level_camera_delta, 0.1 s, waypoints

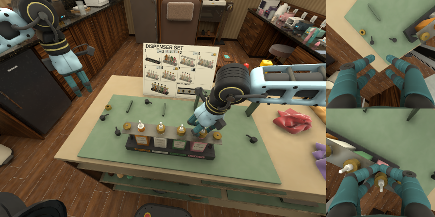R 134 385 252, -6 99 14, 93 0 36, 0, tips 18 -8 126, 19 4 125, -19 22 131, -19 -20 131. L -292 288 355, -1 100 0, 67 0 -74, 23, tips 19 19 131, 19 -20 131, -19 -20 131, -19 20 131. Base. Camera 547, 0 74 67, 100 0 0

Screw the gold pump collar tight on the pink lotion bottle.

R510499501500566500500t500503499i500495497m500475489r500525489 L500500500500501500499t500500500i500500500m500499500r500500500 B500500501
